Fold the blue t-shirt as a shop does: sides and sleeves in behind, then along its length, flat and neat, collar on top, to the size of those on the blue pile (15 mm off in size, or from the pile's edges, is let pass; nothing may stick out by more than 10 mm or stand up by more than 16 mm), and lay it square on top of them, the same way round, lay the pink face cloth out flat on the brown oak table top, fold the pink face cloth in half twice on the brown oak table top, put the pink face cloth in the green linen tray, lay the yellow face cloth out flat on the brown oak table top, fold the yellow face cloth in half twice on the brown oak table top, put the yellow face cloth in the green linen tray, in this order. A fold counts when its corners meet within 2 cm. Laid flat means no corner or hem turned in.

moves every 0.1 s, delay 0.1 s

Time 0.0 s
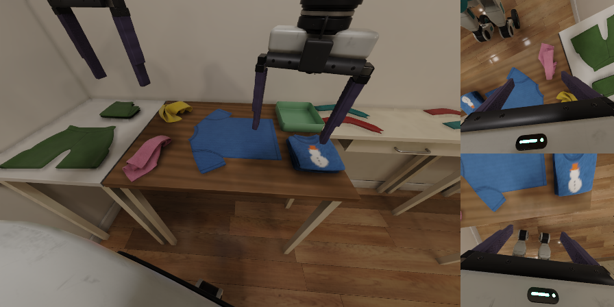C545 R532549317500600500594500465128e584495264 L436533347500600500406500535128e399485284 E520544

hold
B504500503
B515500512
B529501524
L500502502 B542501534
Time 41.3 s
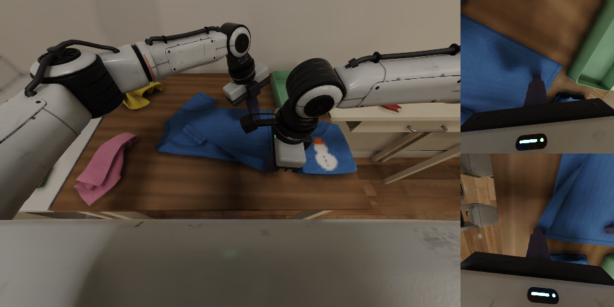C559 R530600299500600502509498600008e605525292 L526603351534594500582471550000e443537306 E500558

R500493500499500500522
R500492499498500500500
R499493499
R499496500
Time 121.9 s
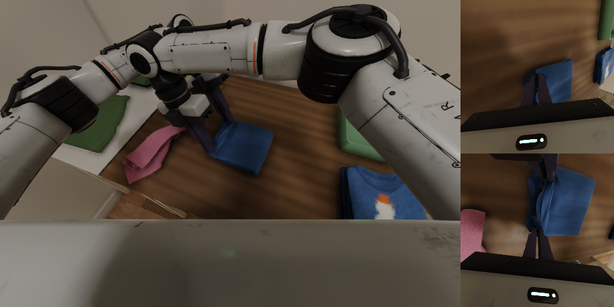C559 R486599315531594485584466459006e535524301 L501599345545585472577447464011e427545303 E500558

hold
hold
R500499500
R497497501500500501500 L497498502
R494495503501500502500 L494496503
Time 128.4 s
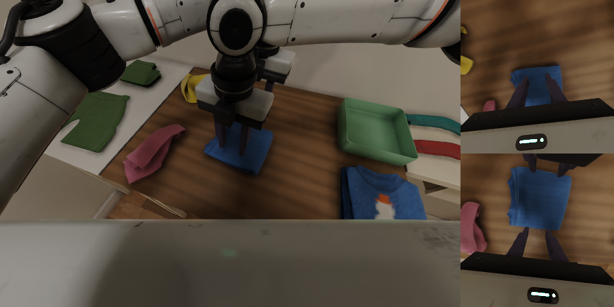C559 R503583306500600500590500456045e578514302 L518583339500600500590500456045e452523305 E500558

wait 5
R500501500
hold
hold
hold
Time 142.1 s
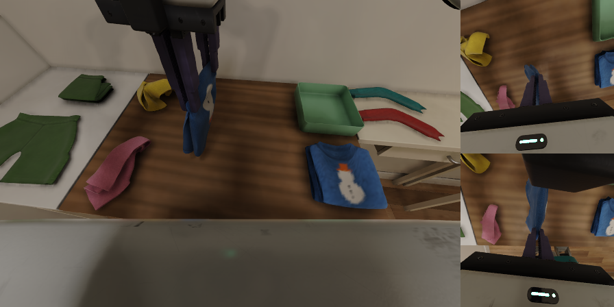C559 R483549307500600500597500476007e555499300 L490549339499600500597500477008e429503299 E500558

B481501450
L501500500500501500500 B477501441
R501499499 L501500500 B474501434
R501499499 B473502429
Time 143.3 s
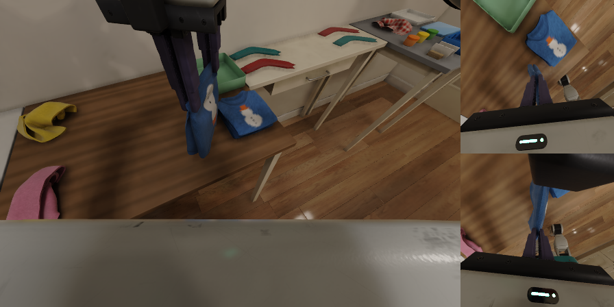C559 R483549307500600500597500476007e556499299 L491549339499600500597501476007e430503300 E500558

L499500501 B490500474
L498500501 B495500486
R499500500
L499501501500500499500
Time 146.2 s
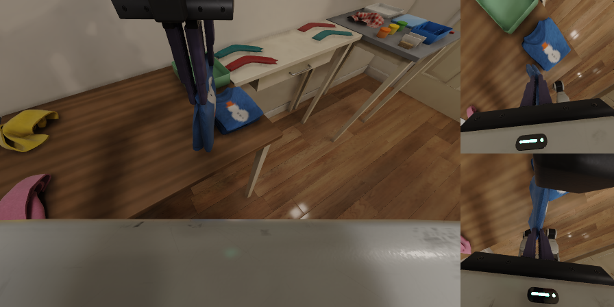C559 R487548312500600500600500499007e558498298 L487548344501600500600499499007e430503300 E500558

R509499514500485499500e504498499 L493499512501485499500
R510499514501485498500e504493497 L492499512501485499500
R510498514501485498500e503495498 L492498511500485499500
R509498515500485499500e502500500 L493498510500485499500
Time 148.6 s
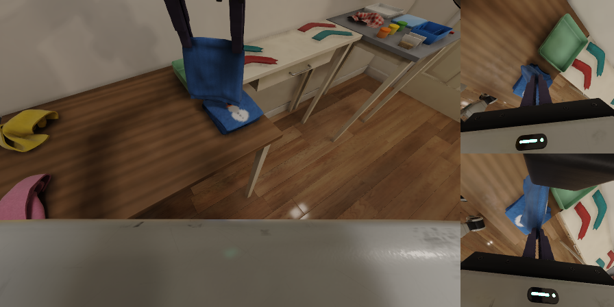C559 R506547359505597526517474595007e562500299 L474547365505597526517474595007e419501296 E500558

R502501521506485500500 L500501504505485500500
R501501522506485500500 L502501504506485500500e504493498
R500502521506485500500 L502501504506485501500
R500501521507485501500 L502501504506485501500
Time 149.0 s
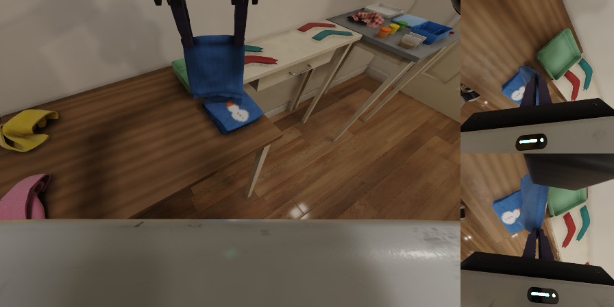C559 R507547369498594534495466594007e565502300 L474548367498594534495466594007e419499296 E500558

R500501521507485502500 L503501505506485501500
R499501521506485502500 L503501505506484501500
R499502521506485502500 L503501504506484502500
R498502521507485502500 L504502504506485503500
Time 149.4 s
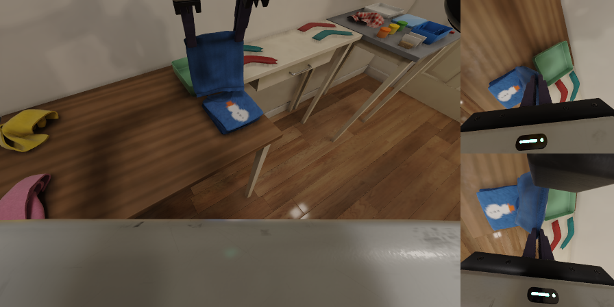C559 R507548378488590541474457587007e568506301 L475548369488590541474457586007e424498296 E500558

R498501521507485503500 L505502505506485503500
R498501520506486503500 L505501505506486503500
R499501512504491502500 L502501503504491502500
hold
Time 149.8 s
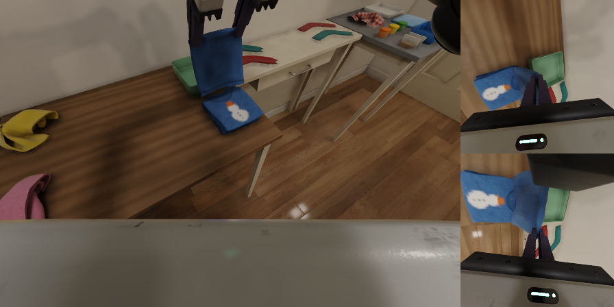C559 R506549387475586545458449575007e571511302 L477549371474586545458448574007e433497298 E500558

hold
R499500500501500500500
hold
hold
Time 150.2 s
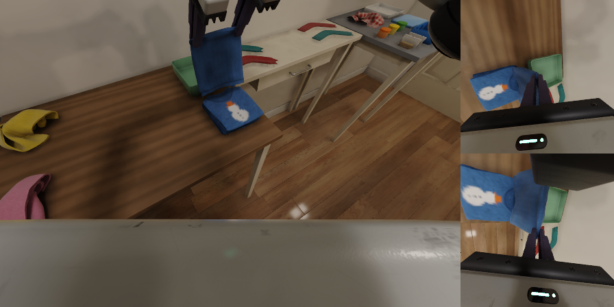C559 R506549388473585546456447572007e572512303 L477549371472585545456447572007e434497298 E500558

hold
hold
hold
hold
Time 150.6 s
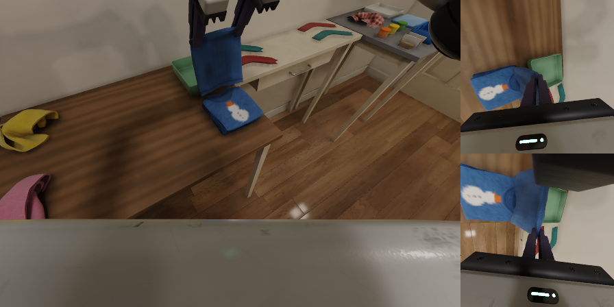C559 R505549388473585546456447572007e572512303 L477549371472585545456447573007e434497298 E500558

hold
hold
hold
hold
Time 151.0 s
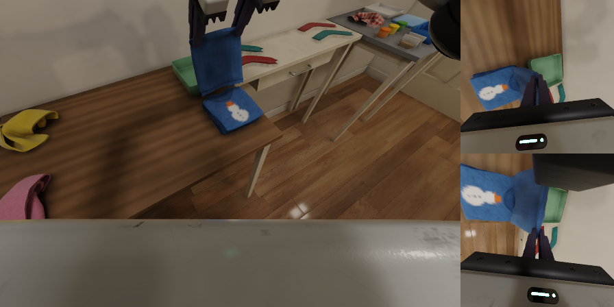C559 R505549388473585546456447572007e572512303 L477549371473585545456447573007e434497298 E500558

hold
hold
hold
R496501507 L496501507
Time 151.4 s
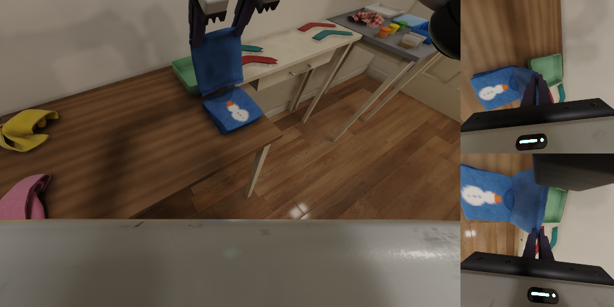C559 R506549388473585546456447572007e572512303 L477549371473585545456447573007e434497298 E500558

R491503515 L492503515e501502501
R490505516 L490506517
R492506514 L492506514
R494507511 L494507510
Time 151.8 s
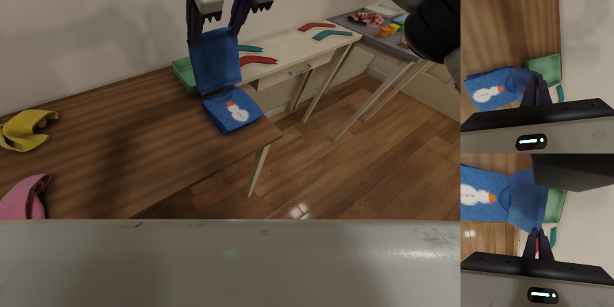C559 R502551393473585545456447573007e562513303 L474551377472585545456447573007e435499299 E500558

R495509509 L495509508
R496513507 L496513507
R497516505 L497516505
R500516500 L500516500
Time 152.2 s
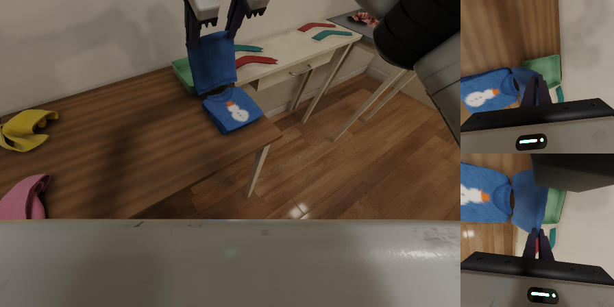C559 R500555397473585546456447572007e557515304 L472555380472585545456447573007e435501300 E500558

R503514495 L503514495
R506508491 L506509491
R508504489 L507504488
R509502486 L508501486
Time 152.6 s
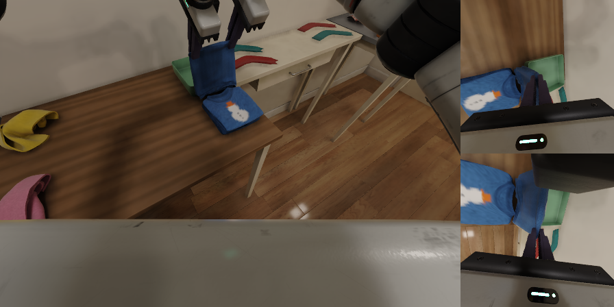C559 R501560395473584546456446572007e563518305 L473561378472585545456447573007e433504300 E500558

R509501485 L509500485e500493497
R509500485 L509500485
R509500485e522498495 L509500485501500500500
R508501486501500501500e524498494 L508502486501500501500
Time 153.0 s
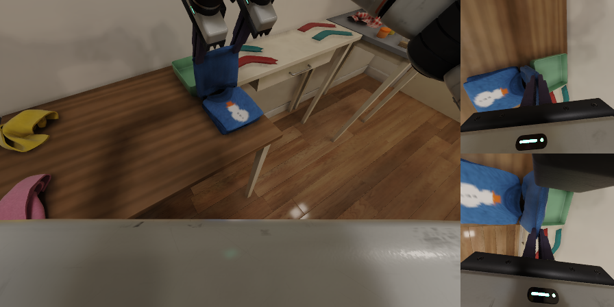C559 R505561389473584546456446572007e574518304 L477561372472585546456447572007e433501300 E500558

R508502487502500502500e524499494 L508502487502500501500
R509503487502499502500e522502495 L509503486502500502500
R508504486502499501500 L508504486502499502500
R508505486502500501500 L508505487502499501500
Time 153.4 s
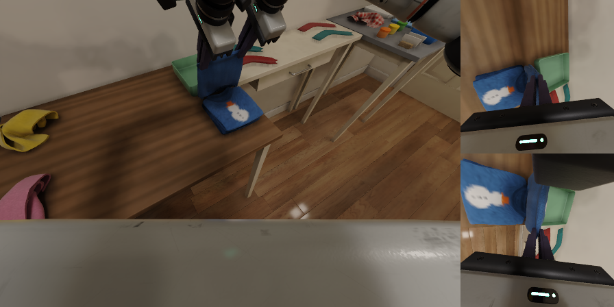C559 R509562383471582549457443570007e584518301 L481562366471583548457444571007e434500299 E500558

R508506487502500501500 L507506487502500501500
R507506488502500502500 L507506487502500502500
R507507488502500502500 L508506488502500502500
R508507488503499502500 L508507488503500502500
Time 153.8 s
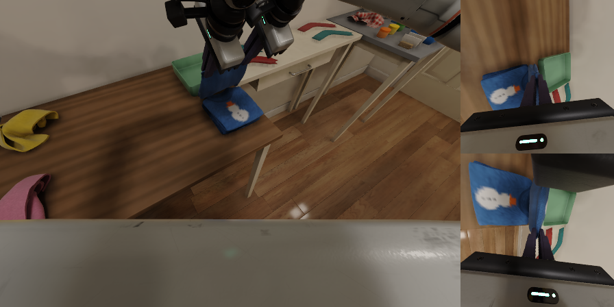C559 R512564377469580552459440568007e593520298 L484564360469580551458440569007e436499299 E500558

R507507488504499502500 L506507488504500502500
R507507489504500502500 L506507489504500502500
R506508490504500503500 L506508490505500503500
R506510490505500503500 L507509490505500503500
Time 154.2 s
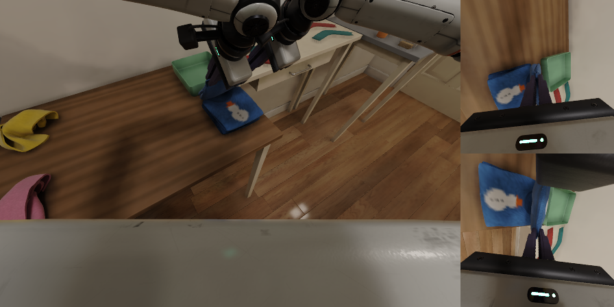C559 R515567372466576556460435564007e602523294 L487567355467576555460435565007e439500299 E500558

R506510490505500503500 L506509490505499503500
R506510490504500503500 L505510490505499503500e515501500
R506510491504500503500 L506511490505500503500e516502500
R506512491505500503500 L506511491505500503500e516503500
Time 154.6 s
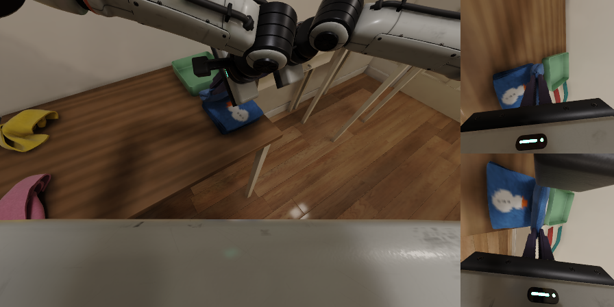C559 R518572367463570561464428560007e609527290 L490572350463570561463429560007e445500299 E500558

R505511492505500503500 L505511492504500503500
R503507495 L503507495503500502500
L501502498
hold
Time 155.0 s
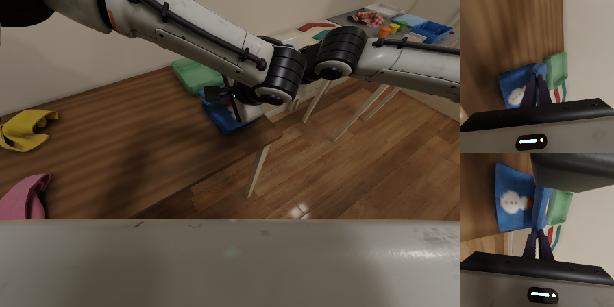C559 R520576364460564566467423555007e614532286 L492576347460564565466423555007e450502300 E500558

hold
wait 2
R500500500
R500501500501500500500 L500501500
R502504497502500501500 L501504497501500501500
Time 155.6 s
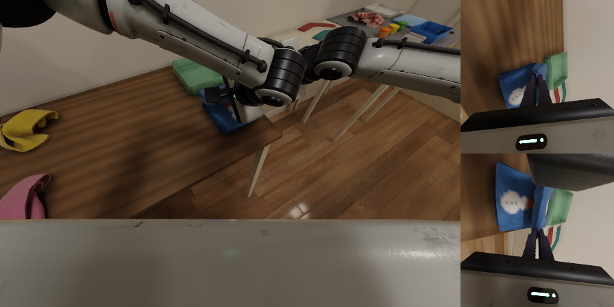C559 R520576364461564566467424555007e614532286 L492576347460564565466424555007e450502300 E500558

R504508494502500501500 L503508494502500501500
R504509494502500501500 L504509493503500502500
R503510494502500502500 L503509494503500502500
R504510494503500502500 L504509495502500501500
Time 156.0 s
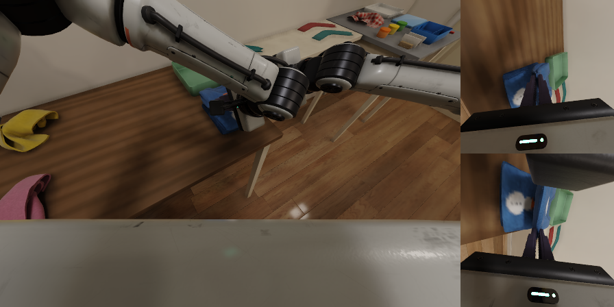C559 R522580361459561568468421553007e617535283 L494580344459561568468421552007e455504300 E500558

R504510494503500501500 L504510494502500501500
R503510495502500501500 L503510494503500502500
R503510495502500502500 L503510495
R503510495502500502500 L503510495502500501500
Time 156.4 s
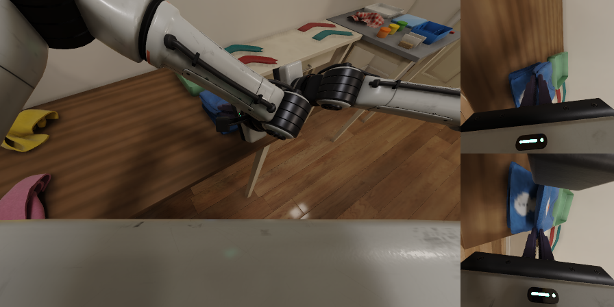C559 R523584359458558570470419550007e619538280 L495584342458558570470419550007e458506300 E500558

R503510495502500501500 L503511495502500501500
R503510496502500501500 L503511495502500502500
R503511496502500501500 L503510496502500501500
R503511496502500501500 L503511496502500501500
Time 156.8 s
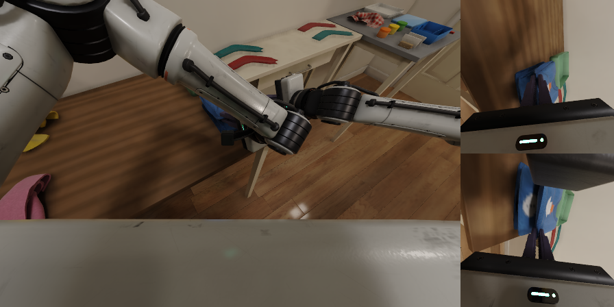C559 R524588357457555571472417547007e621542277 L496588340457555571472417547007e462510300 E500558

R502510496502500501500e503505495 L502510496502500501500
R501506497 L501506497
hold
R500503499500500500500 L500502500500500500500
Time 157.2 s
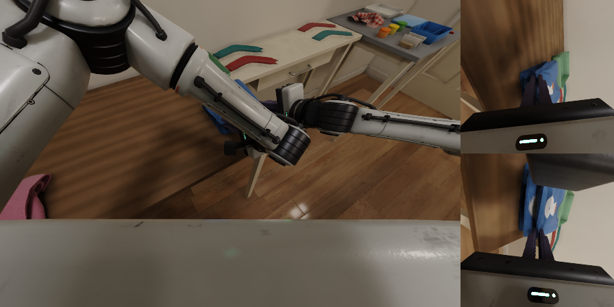C559 R525591356456553573473415545007e622545275 L497592339456553573472415545007e465513300 E500558

L500501500
hold
hold
R501501498 L501500499
R502501497 L502500497
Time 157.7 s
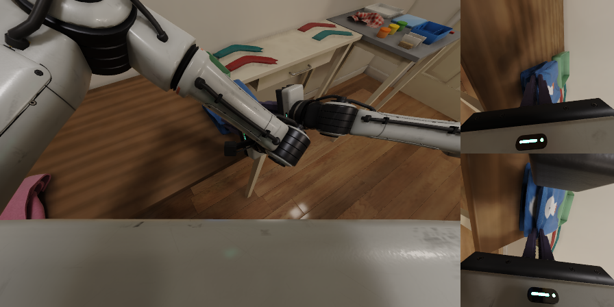C559 R525592356456552573473415545007e622545275 L497592339456553573472415545007e466514300 E500558

R502500498 L501499497
R501499499500500500506 L501499499500500500506
L500498500
R501498500500500500513 L500498499500500500513
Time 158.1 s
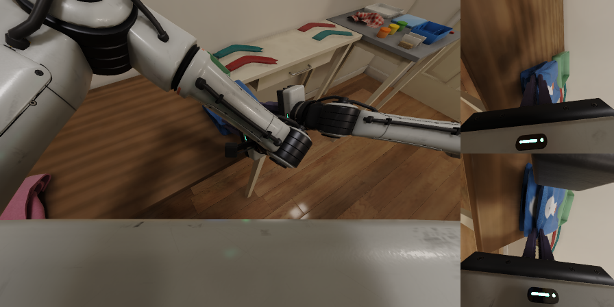C559 R526592355456552573473415545007e623545274 L498592338456553573472415545007e466514300 E500558

R501499499 L500498500
R501500498 L501498500
R502500496 L503499497e504497498
R504499493 L504499493
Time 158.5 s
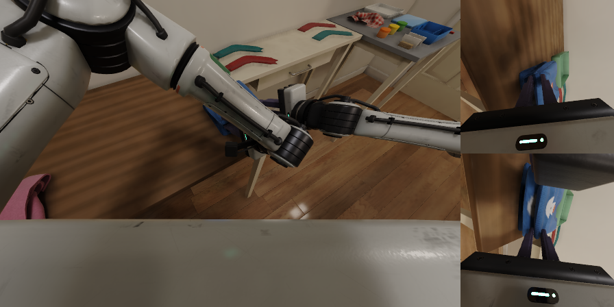C559 R526591355456552573473415545020e623545274 L498591338456553573472415545020e466513300 E500558

R505499492 L505499492
R505499492 L505499492e501506501
R505499492 L504499492e500509502
R505499492 L504498492e501507501
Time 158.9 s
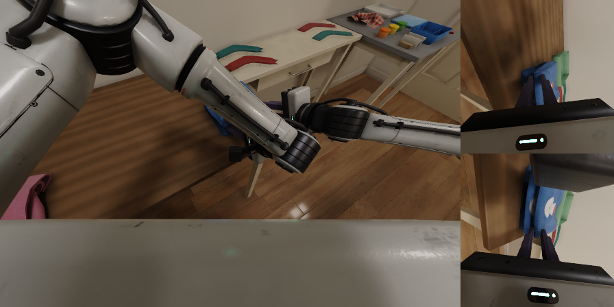C559 R528590352456552573473415545020e625544271 L500590335456553573472415545020e468514299 E500558

R506496493498500499500 L505495491499500500500e502499499
R507493493497499498500 L504494490497500499500e501492498
R507492493497499498500 L503492490497500498500e499491498
R507492494497500498503 L502492491497500498503
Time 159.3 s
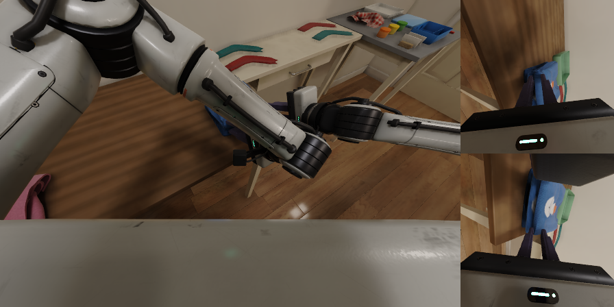C559 R531589348457555572472416547020e627542268 L502589331457555572472416547020e468513299 E500558

R506489498494500496500 L499489495494500497500
R504486503491500495505 L495486498491499495505
R502486505490500494500 L493486500491499494500e476481501
R503486506491500494500 L493486500491500494503e477477498
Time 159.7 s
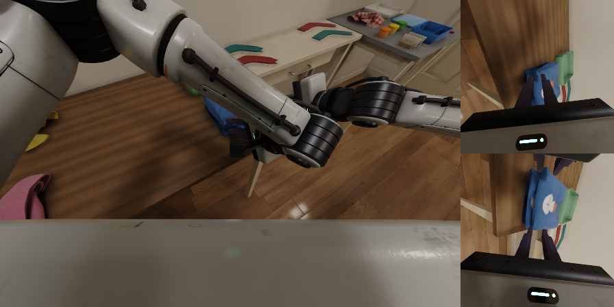C559 R533583347460563566467422554025e627535269 L501583328460563566467423554025e462509300 E500558

R504485505491500494500 L494485499490500494500e475481498
R504485505490500494505 L494485499490500494500
R503485505490500494500 L494485499490500494500
R503486505490500494504 L494487499490500494506
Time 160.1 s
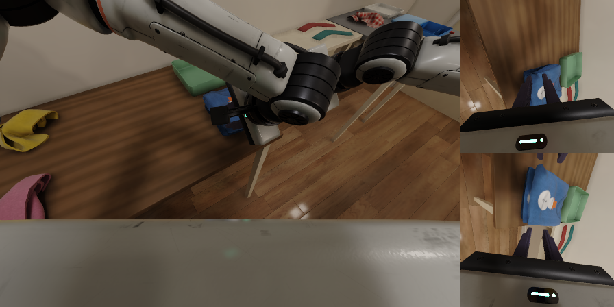C559 R535577350466576556461435564030e623528275 L498577328466576556460435565028e451501299 E500558

R500491509489500494500 L492492504490500494500
R496497514489501493504 L490497510489500494504
R494500516489501493500 L488500513488500493500
R494500515489500493504 L488500512488500493504
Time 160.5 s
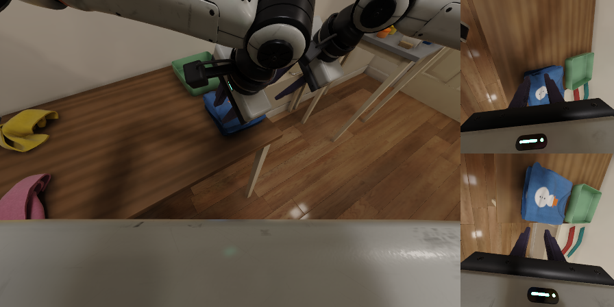C559 R535573354474587543455450574038e615522284 L495573329474587543455450574038e438501300 E500558

R495499515489500493500e467487522 L489499512489500493500
R495499515489500493504 L489499512489500493504
R495499516489500493500 L489499512489500493500
R495498516489500492504 L489499511489500493504
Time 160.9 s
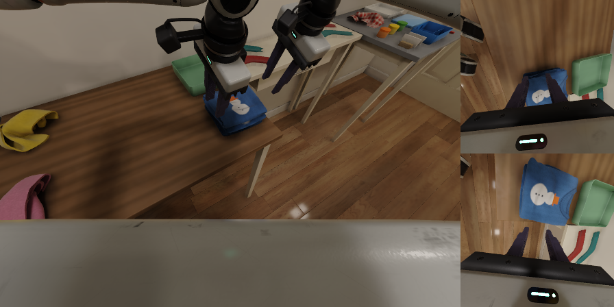C559 R532573361485596524450472582046e595516296 L489572335486596524450472582046e425507300 E500558

R495498516489500492500 L489499511489500494500
R496498514490501493500 L490498510489500494500
R498499508494501496500 L494499507493500496500
R500500503
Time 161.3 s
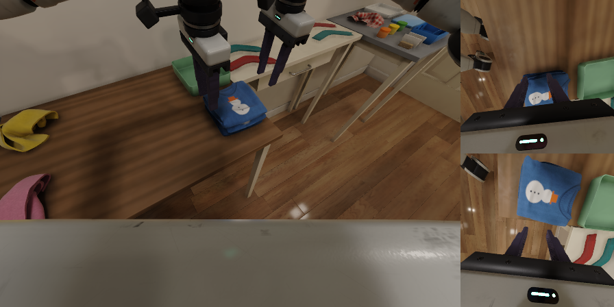C559 R530572367495600507448491585050e577515302 L485572340495600507448491585050e421511300 E500558

hold
hold
R498505494500500499494 L506505499500499500494
R497511487499500499487 L513511497498499499487
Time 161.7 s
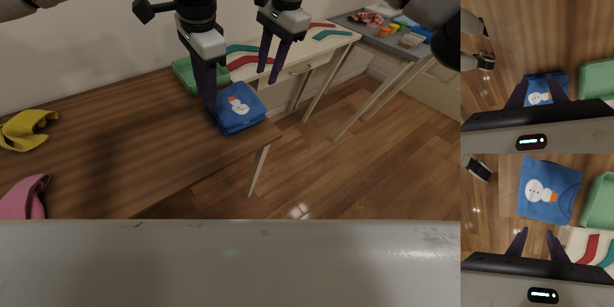C559 R530572367496600507448492585050e577515303 L485572340496600507449492585050e421511301 E500558

R497513485498500499500 L516513496497500498500
R496512486497500499480 L516513497498500498481e509504503
R496512485497500499500 L515513496498500499500
R497513484497500498493 L515512496498500499493
